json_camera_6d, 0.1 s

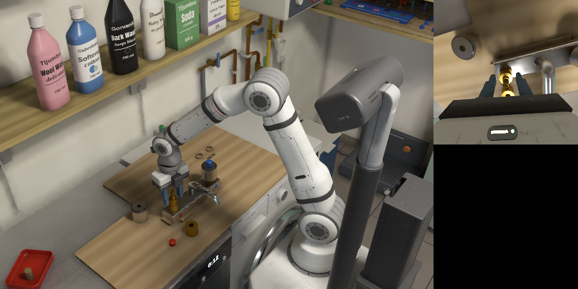R -141 169 1509, 1 80 61, 75 -41 52, 43. Base. Camera 1147, 0 -80 -61
{"arm": {"position": [-0.141, 0.169, 1.509], "rotation": [-0.656, -0.449, 0.607, 0.755, -0.406, 0.515], "gripper": 0.043}, "base": [0.000, 0.000, 0.000]}

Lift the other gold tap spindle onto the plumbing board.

{"arm": {"position": [-0.141, 0.176, 1.514], "rotation": [-0.656, -0.450, 0.606, 0.755, -0.406, 0.515], "gripper": 0.043}, "base": [0.000, 0.000, 0.000]}
